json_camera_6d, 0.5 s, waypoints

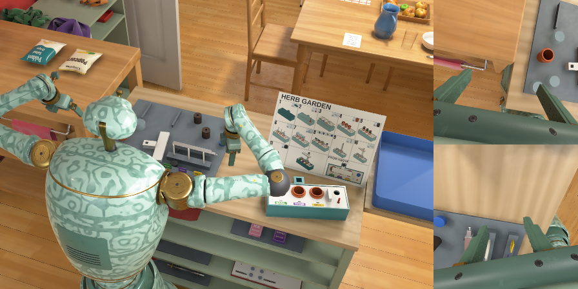R 51 46 1714, -7 71 70, 12 70 -70, 59. L -588 -134 1744, 12 33 94, 95 24 -21, 110. Base. Camera 1391, 2 -70 -72
{"right": {"position": [0.051, 0.046, 1.714], "rotation": [0.990, -0.034, 0.138, 0.122, 0.702, -0.702], "gripper": 0.059}, "left": {"position": [-0.588, -0.134, 1.744], "rotation": [0.289, -0.915, 0.282, 0.949, 0.237, -0.207], "gripper": 0.110}, "base": [0.000, 0.000, 0.000]}

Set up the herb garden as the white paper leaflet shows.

{"right": {"position": [-0.130, -0.019, 1.770], "rotation": [0.991, 0.050, 0.126, 0.053, 0.709, -0.703], "gripper": 0.059}, "left": {"position": [-0.588, -0.134, 1.744], "rotation": [0.290, -0.915, 0.282, 0.949, 0.236, -0.208], "gripper": 0.110}, "base": [0.000, 0.000, 0.000]}
